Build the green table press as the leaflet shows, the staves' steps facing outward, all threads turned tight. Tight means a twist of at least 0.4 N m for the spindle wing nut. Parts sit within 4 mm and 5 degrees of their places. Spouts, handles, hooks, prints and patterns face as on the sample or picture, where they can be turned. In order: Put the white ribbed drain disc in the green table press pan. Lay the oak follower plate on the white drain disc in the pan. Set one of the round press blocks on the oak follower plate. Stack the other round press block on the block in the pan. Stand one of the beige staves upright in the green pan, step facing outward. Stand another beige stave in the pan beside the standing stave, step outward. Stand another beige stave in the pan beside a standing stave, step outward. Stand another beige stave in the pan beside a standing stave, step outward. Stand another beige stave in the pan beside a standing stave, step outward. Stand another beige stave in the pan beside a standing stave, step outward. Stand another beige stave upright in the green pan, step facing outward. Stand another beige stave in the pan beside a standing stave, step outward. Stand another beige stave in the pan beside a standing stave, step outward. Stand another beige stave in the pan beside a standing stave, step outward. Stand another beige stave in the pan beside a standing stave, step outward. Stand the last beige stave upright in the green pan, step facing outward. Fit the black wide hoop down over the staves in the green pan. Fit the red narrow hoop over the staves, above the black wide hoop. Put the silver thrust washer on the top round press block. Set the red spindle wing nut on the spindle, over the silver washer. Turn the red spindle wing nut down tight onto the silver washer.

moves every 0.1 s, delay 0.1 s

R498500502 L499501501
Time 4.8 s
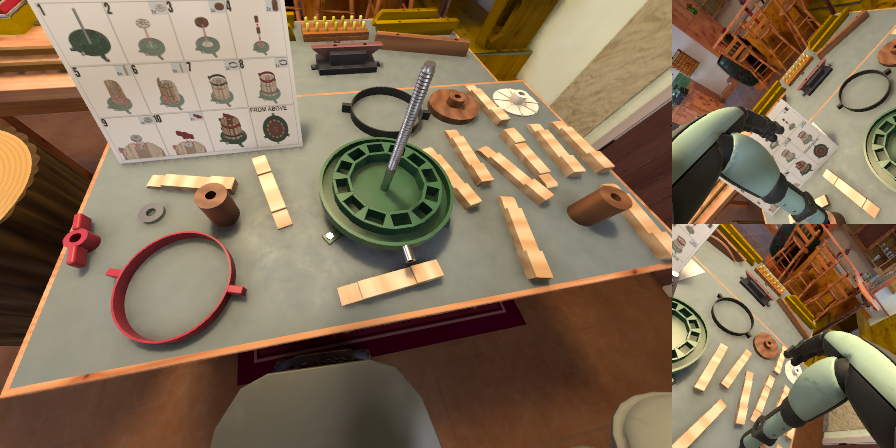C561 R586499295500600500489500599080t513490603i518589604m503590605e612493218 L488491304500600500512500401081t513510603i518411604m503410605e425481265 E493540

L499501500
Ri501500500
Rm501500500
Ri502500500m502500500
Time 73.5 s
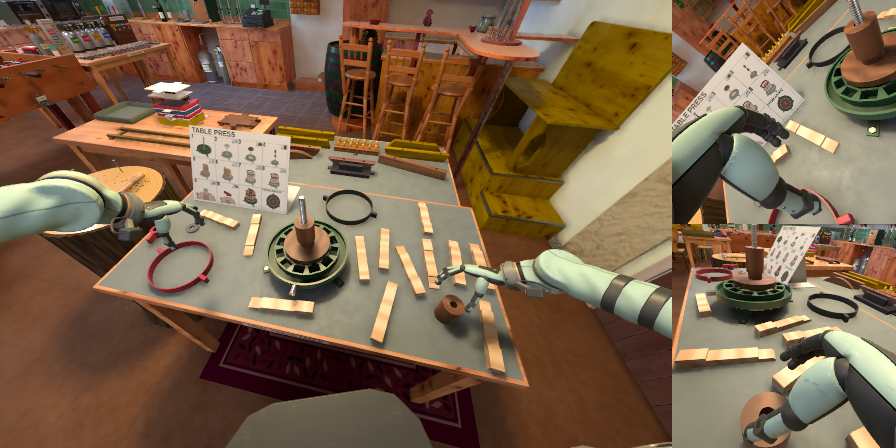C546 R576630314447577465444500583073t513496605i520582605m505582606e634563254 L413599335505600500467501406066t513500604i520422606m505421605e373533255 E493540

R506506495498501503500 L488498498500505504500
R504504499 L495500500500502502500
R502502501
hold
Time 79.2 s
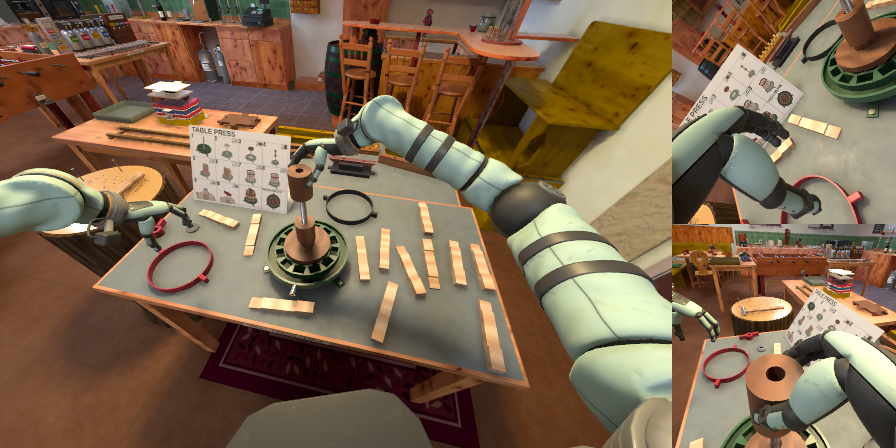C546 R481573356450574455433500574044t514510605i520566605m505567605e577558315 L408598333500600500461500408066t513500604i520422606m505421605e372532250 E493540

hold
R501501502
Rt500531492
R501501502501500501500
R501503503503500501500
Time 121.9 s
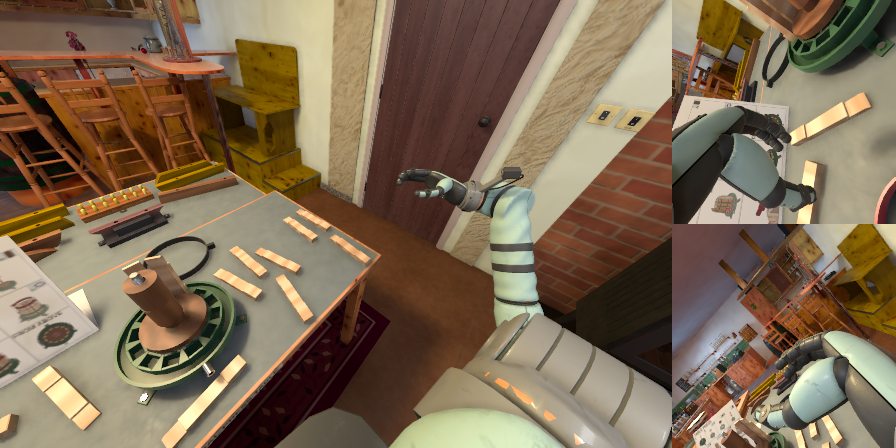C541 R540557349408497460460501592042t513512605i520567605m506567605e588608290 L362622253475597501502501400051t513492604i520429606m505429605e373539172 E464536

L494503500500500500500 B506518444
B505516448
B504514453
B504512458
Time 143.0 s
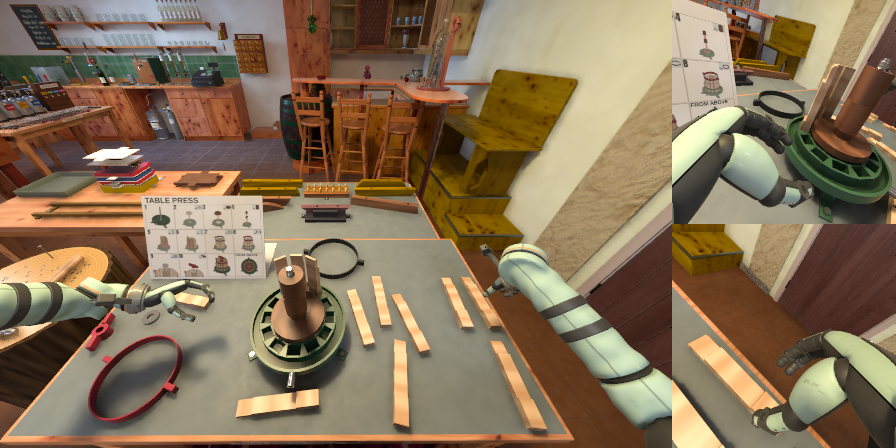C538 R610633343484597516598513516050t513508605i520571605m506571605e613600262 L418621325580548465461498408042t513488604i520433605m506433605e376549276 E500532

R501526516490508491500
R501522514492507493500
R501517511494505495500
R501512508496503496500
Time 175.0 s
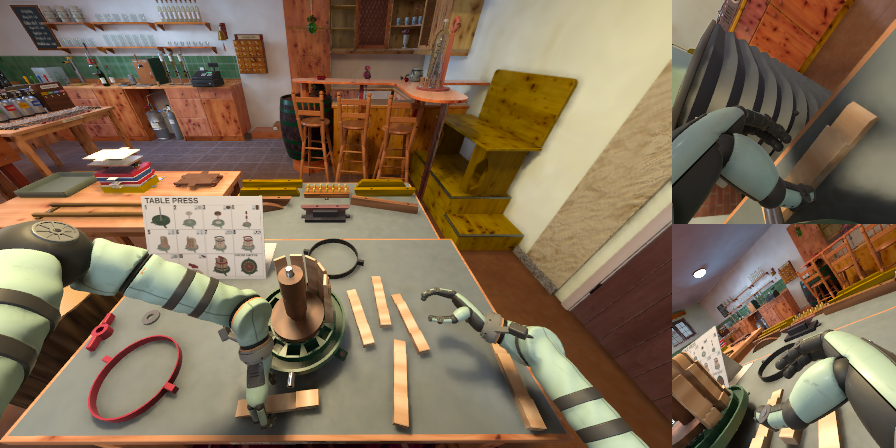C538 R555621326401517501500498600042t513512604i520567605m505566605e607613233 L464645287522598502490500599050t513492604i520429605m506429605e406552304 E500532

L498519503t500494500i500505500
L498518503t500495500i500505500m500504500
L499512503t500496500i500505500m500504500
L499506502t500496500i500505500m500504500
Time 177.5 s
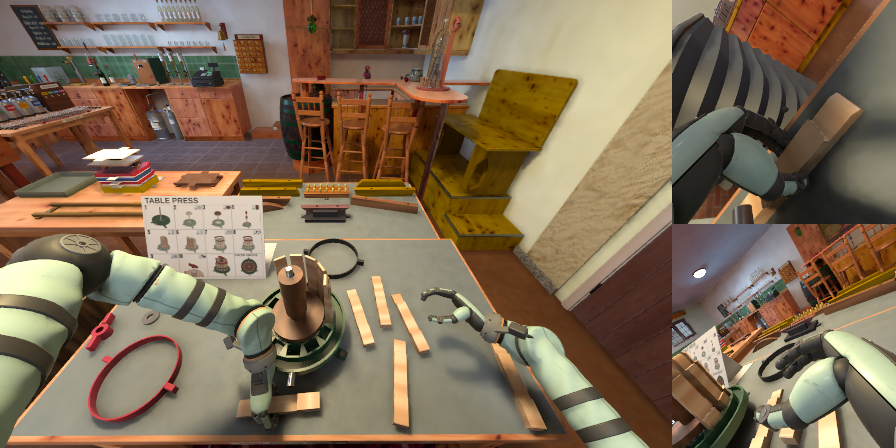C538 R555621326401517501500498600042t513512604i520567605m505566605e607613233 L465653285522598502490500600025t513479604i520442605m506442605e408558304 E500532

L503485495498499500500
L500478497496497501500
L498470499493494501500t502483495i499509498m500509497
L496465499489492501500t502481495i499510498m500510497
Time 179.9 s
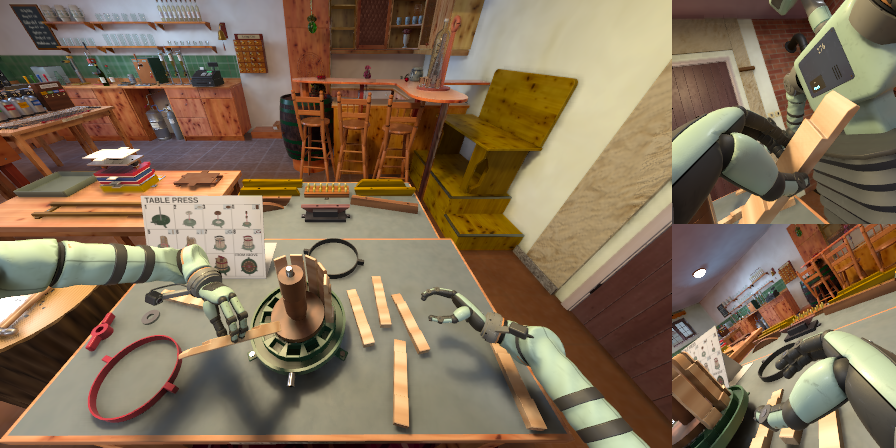C538 R556621325401517501500498600042t513512604i520567605m505566605e608613233 L451603300541558430424564508025t514480604i520442605m505442605e389549292 E500532

L493505525486488502500
L493506526485488502500
L493506526485489502500
L493506526486489503500
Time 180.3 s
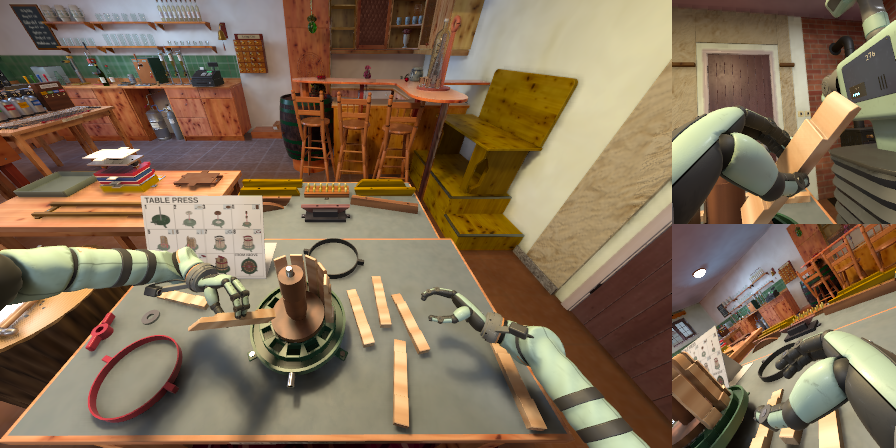C538 R556621325401517501500498600042t513512604i520567605m505566605e608613233 L448603311553543427423561480025t513479604i520442605m506442605e391554294 E500532

L494507526486488503500e498499498
L494507526486488502500
L495506527486488502500
L496507526485488503500
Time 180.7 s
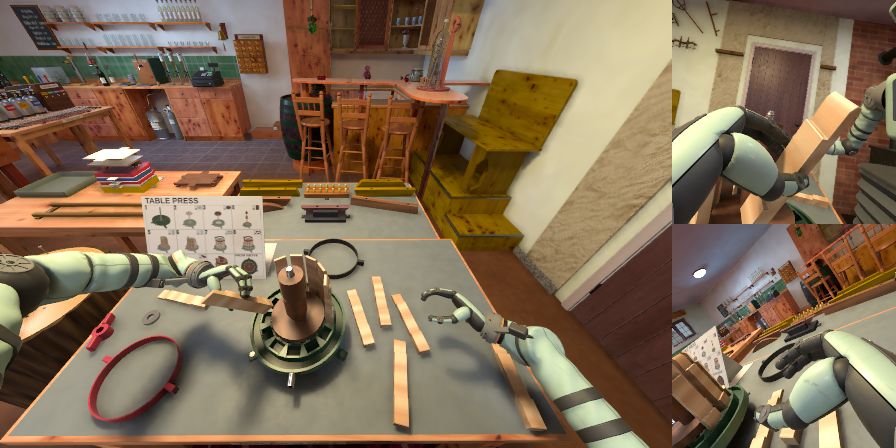C538 R556621326401517501500498600042t513512604i520567605m505566605e607614233 L446605321564529429427551455025t513479604i520442605m506442604e394559295 E500532

L496507526485488503500
L496506526486488502500
L498507525486488502500
L499508524485488503500
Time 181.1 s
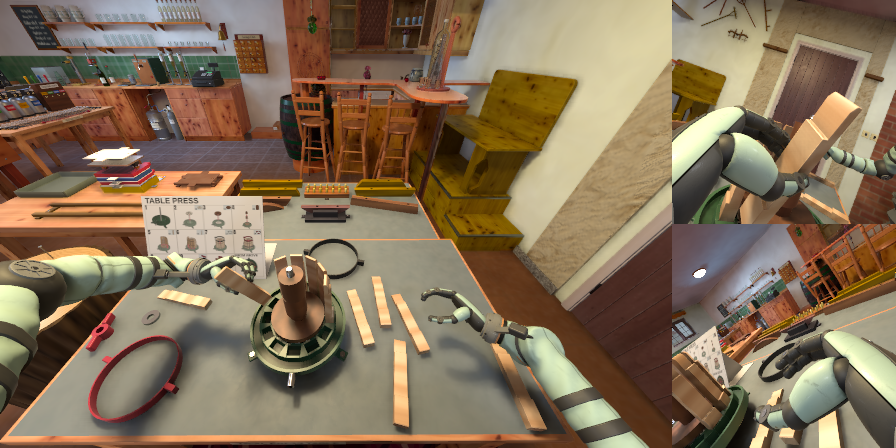C538 R556621326401517501500498600042t513512604i520567605m505566605e607614233 L445606332575516436435535432025t513479604i520442605m506442604e396563296 E500532

L499508522486489503500
L502509517488490502500
L505510512490491502500
L507510507493494502500e488491493
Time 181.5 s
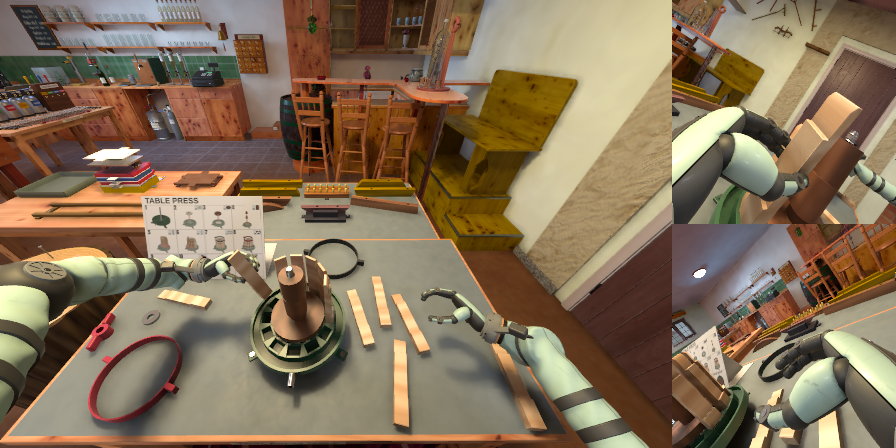C538 R556621326401517501500498600042t513512604i520567605m505566605e607614233 L445608341585507447447517417025t513479604i520442605m506442604e397564297 E500532

L508510503496497501500
L507508500498498500500
L505506500499499500500
hold
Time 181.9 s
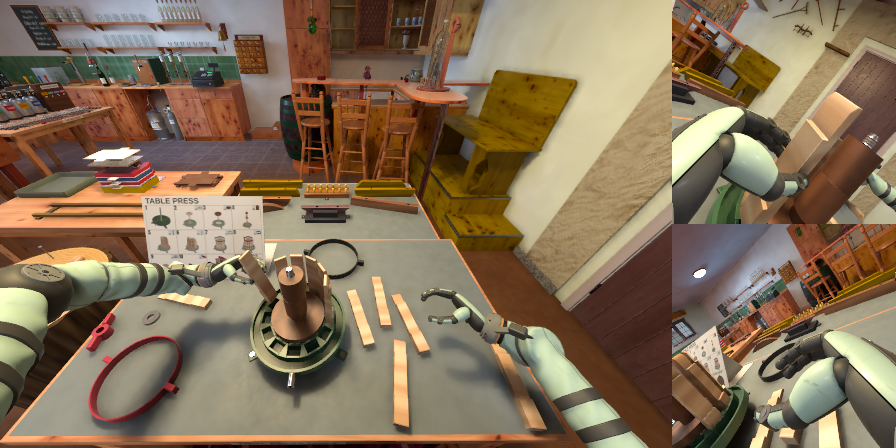C537 R556621326401517501500498600042t513512604i520567605m505566605e607614233 L449611342588504452452510413025t513479604i520442605m506442604e396564297 E500532

hold
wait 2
L500503503
hold
L500503503
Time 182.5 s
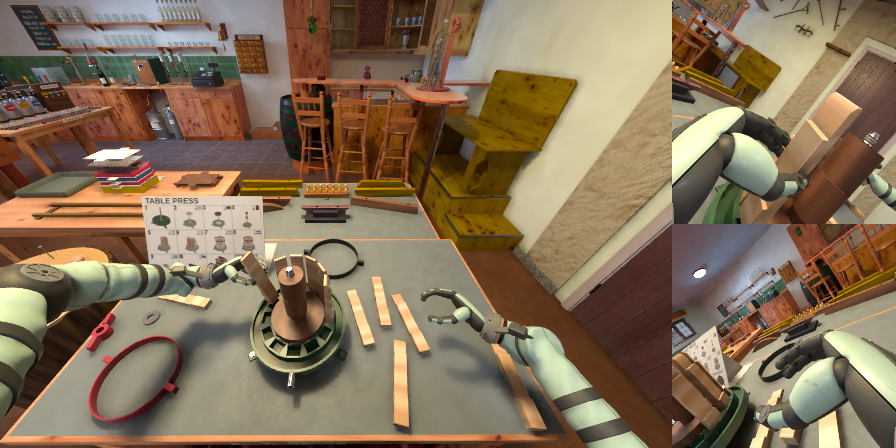C537 R556621326401517501500498600042t513512604i520567605m505566605e607614233 L450612341588504452452510413025t513479604i520442605m506442604e396564297 E500532

hold
hold
L501505501499500501500
L503508500499500502500
L502509501
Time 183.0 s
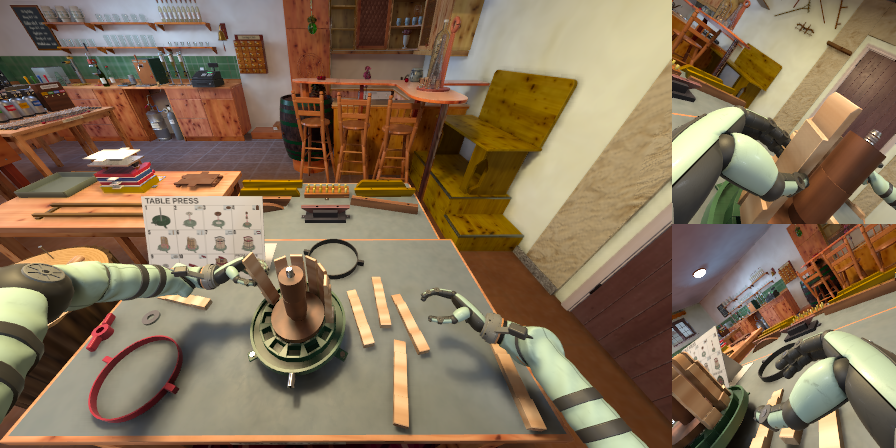C537 R556621326401517501500498600042t513512604i520567605m505566605e607614233 L451613341588505453452509413025t513479604i520442605m506442604e396564297 E500532

L500509502
L496507501
L493504499499500501500
L498504500499500505500
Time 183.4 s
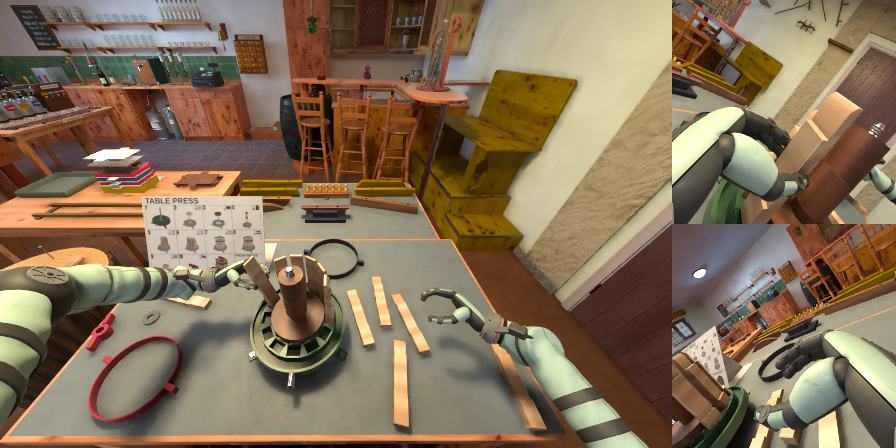C538 R556621326401517501500498600042t513512604i520567605m505566605e607614233 L450615340588505452452508413025t513479604i520442605m506442605e397565297 E500532

L506505502500501509500
L512507503500501512500
R500502502 L515507504500500513500e491476496
L509504504500500509500e489482494
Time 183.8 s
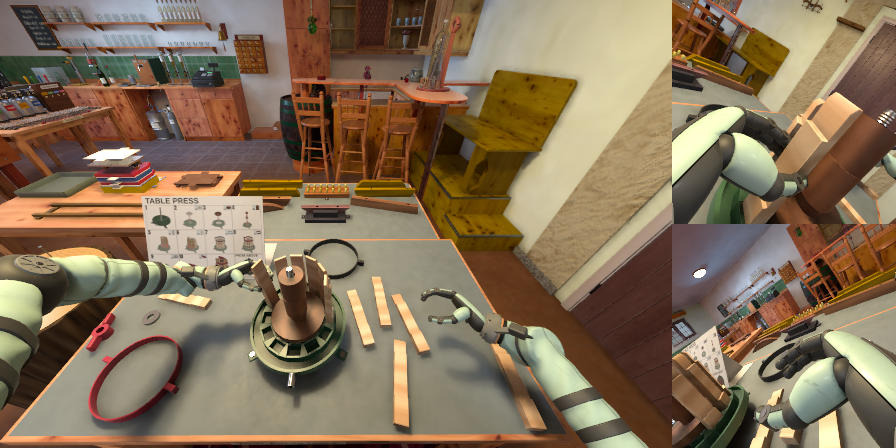C537 R556621326401517501500498600042t513512604i520567605m505566605e607614233 L454617340586518452451501413025t512479604i520442605m506442605e396561297 E500532

L502502503
hold
hold
R501502501t500497500i500503500m500503500 L499509502t502483496i499508499m499507498
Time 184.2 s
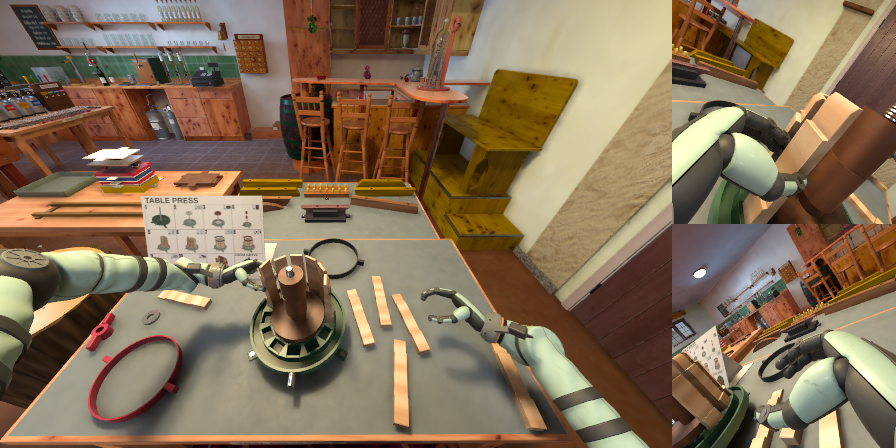C538 R555621326401517501500498600042t513512604i520567605m505566605e607613233 L456617340585522452451498413025t513479604i520442605m506442604e396558297 E500532

Rt500496500i500504500m500505500 L499514502t501494499i500503500m500503500
L499511503t500501500i500499500m500499500
Lt500501500
R502503500500499499500 L498503503t500502499i500498499m500498499
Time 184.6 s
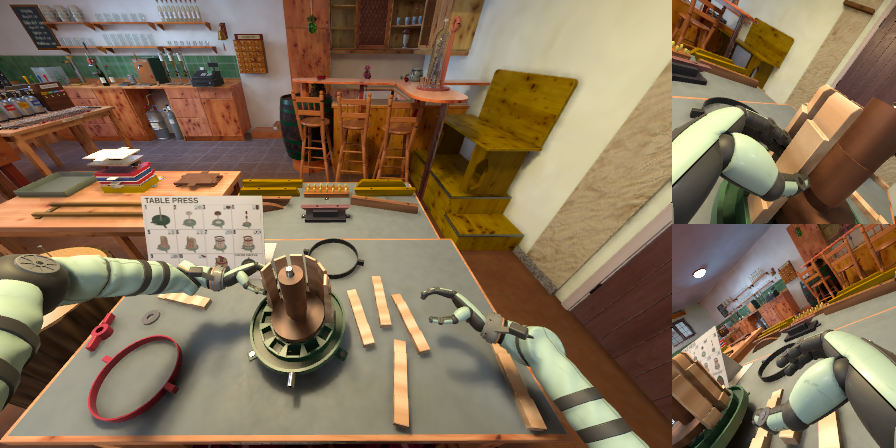C538 R556621325401517501500498600049t512508604i520571605m505571605e607613233 L455620340585522452451499413028t513481605i520441606m506441605e397561297 E500532

R504504499502497497500 L496502504t500502500i500498500m500498500
R508505498504494495500 L496502504t500506500i500494500m500494500
R512506496505491493500 L495502505t500507500i500494500m500494500
R514508494506489491500 L493502505t500505500i500495500m500495500
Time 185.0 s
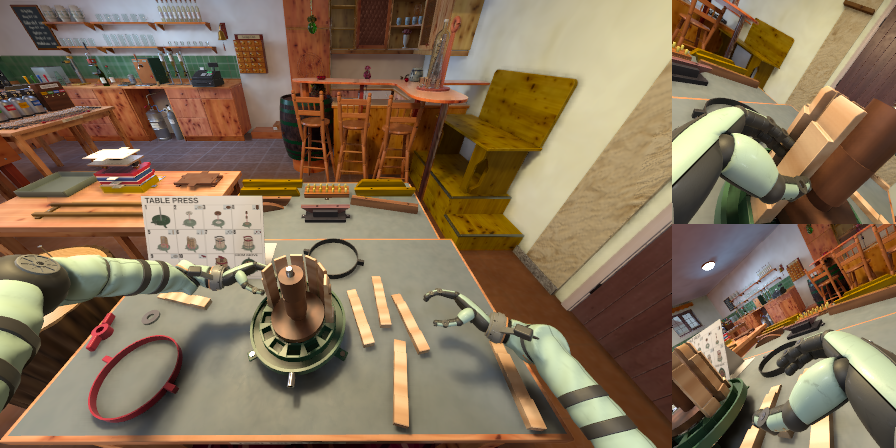C538 R558622324403523495493494600050t512508604i520571605m505571605e608613234 L454620341585522452451499413035t513485604i520437605m506437605e397561297 E500532

R516509492507487490500 L492502503
R517509492507486490500 L490502503
R518509492507486489500 L488502503
R517509491507486489500 L487502502
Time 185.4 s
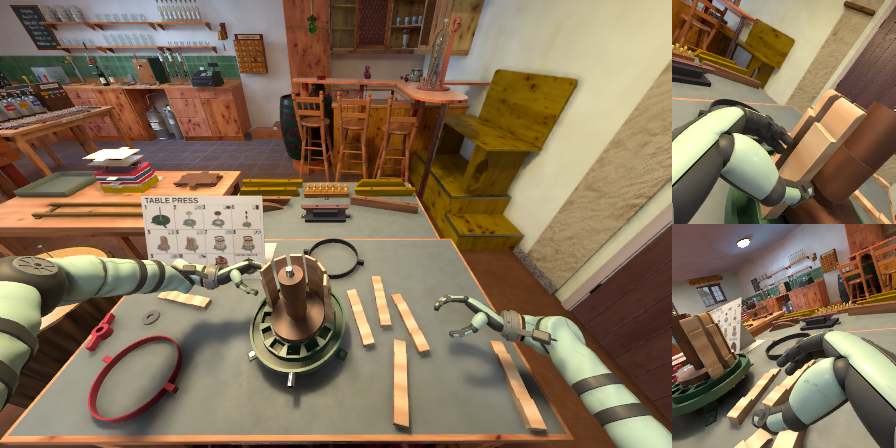C538 R566626319410538480473486595050t512508604i520571605m505571605e612609237 L451619341585522452451499413042t513488604i520434605m506433605e396561297 E500532

R517509491507486490500 L486502501
R517509491508486490500 L484503499
R517509491508485490500 L482503497
R517509491507485490500 L482503497
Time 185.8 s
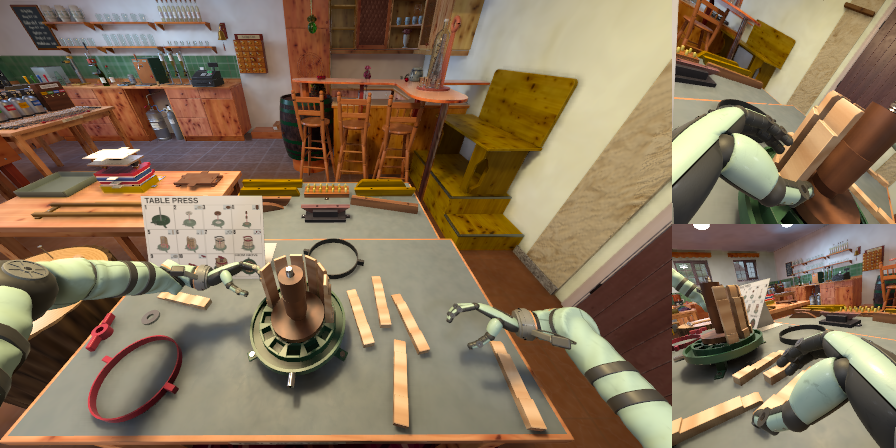C538 R574630314423555467450481585050t512508604i520571605m505571605e615605241 L444619340585522452451499413042t513488604i520434605m506433605e394561295 E500532

R517509491507486491500 L482503497m499500501
R517509491507486491500 L481503494
R517509490507485490500 L480504492
R517509490507485490500 L479504491
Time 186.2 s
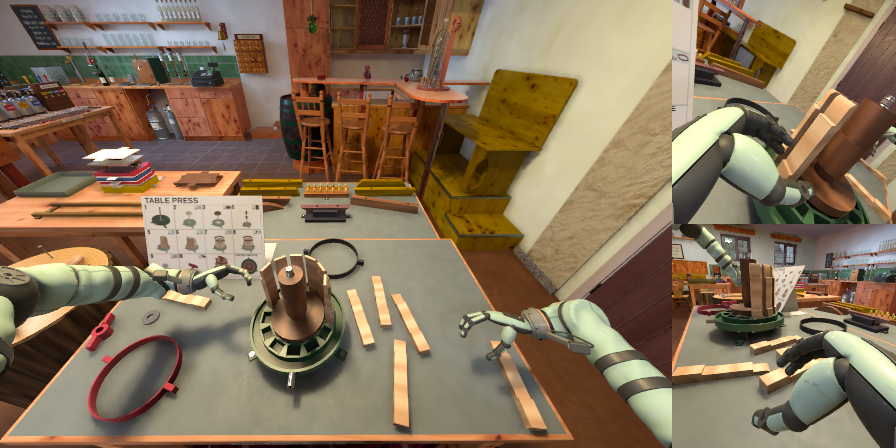C538 R582634309440569459430480569050t512508604i520571605m505571605e618601244 L436619337585522452451499413042t513488604i520434605m505433605e390561293 E500532

R517510490507485491500 L479504491
R517510490507485491500 L481504491
R518510490507485491500 L483504493
R518510491507485491500 L485504494
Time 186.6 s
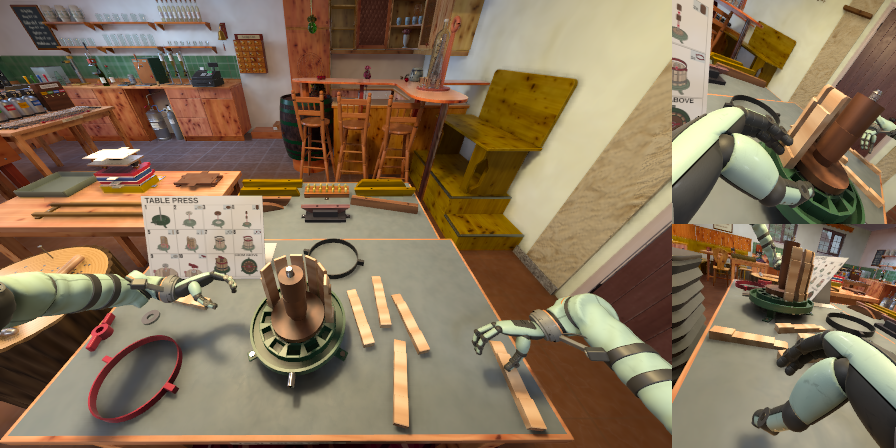C538 R590638303461581456414485549050t512508604i520571605m505571605e620597246 L428620332585522452451499413042t513488604i520434605m505433606e387561289 E500532

R518510491507485491500 L485504494
R517510491507485492500 L486504495
R517510491507485492500 L488504496
R516509492506487492500 L490503497
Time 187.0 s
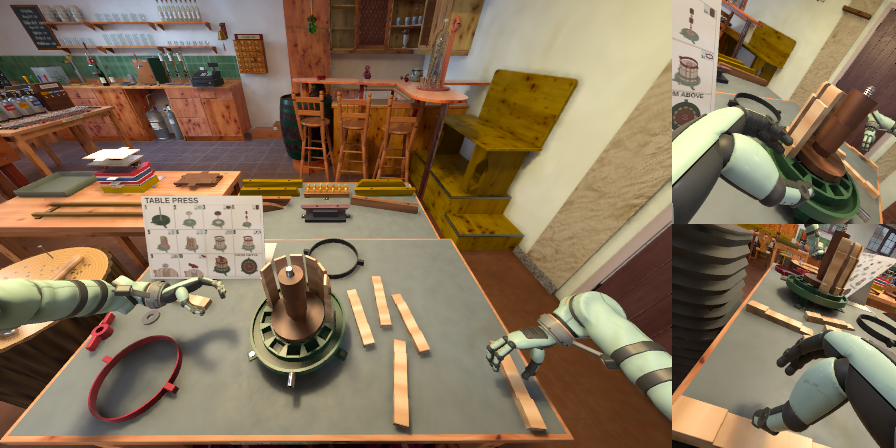C538 R599642298482590459404492526050t512508604i520571605m505571605e622595246 L422621328585522452451499413042t513488604i520434605m505433606e384561286 E500532

R514508494505489494500 L492503498
R510506496504492496500 L493503499
R506505499502495497500 L494503500
R503504501 L496503500
